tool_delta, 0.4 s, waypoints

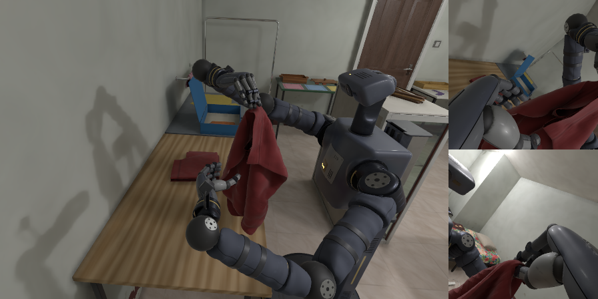R 104 237 699, 53 71 -47, 53 -71 -47, 0, tips 18 37 125, 22 52 126, 2 48 125, -12 46 122, -28 49 109. L 24 403 575, 67 3 74, 74 1 -67, 57, tips 15 -11 125, 21 -83 125, 4 -83 125, -12 -84 122, -27 -86 109. Base. Camera 1607, 2 50 87, 100 -4 0

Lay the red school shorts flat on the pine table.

R500503502500501499500t503545475i496474487m503490495r500501500l500500500 L502496505499504498499t500500500i500500500m500500500r500500500l500501500
